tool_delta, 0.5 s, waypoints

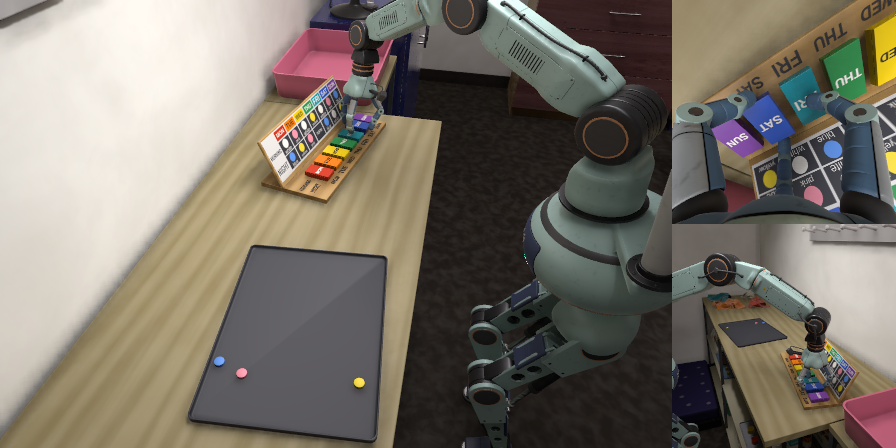R 61 697 1279, -9 99 -13, -99 -10 -11, 68, tips 0 -43 145, 32 18 145, -39 24 146. Base. Camera 741, 0 64 77, 100 0 0

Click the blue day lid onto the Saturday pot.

R500500503500500500510t500494501i505503501m495503500 B500500500
